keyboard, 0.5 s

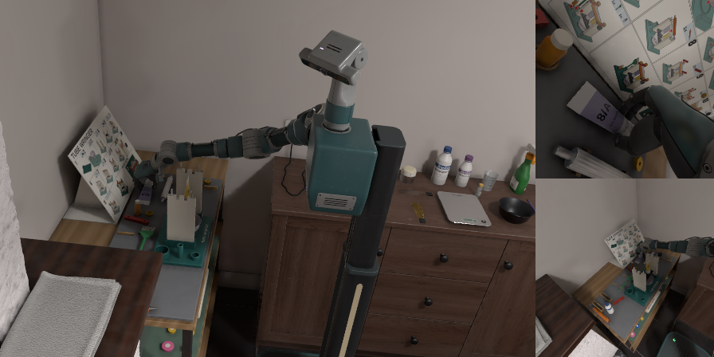R -346 1154 1742, 7 93 36, -100 6 5, 29, tips 15 26 124, 24 70 125, 7 68 125, -10 40 63, -21 39 57. Base. Camera 1194, 5 52 85, 99 -10 0

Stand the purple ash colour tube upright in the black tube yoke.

> r27 s1 x15 index 0 -1 0 ring 0 0 -4 little 0 0 -2
